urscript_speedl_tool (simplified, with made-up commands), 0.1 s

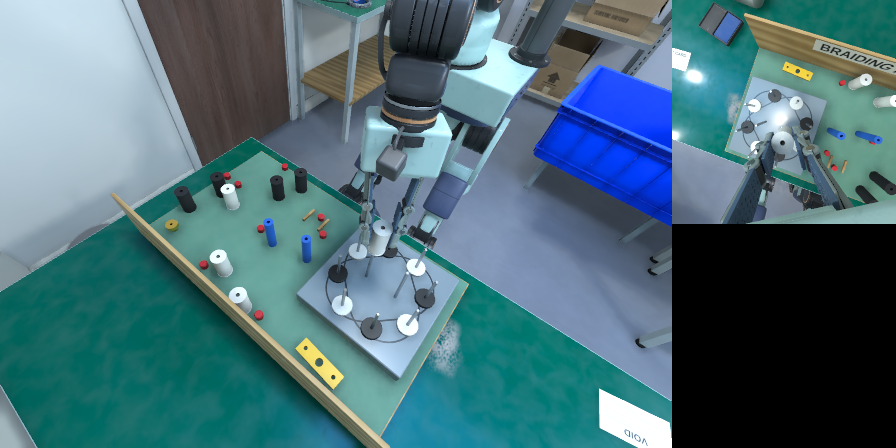R 92 383 272, -1 98 -19, -100 0 8, 29. Base. Camera 589, 5 80 60, 100 -6 0

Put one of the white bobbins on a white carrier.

speedl(in_tool([0.166, -0.176, 0.031, -0.04, -0.04, 0.29]), a=5)
rq_move(255)
set_base([0.000, 0.000, 0.00])
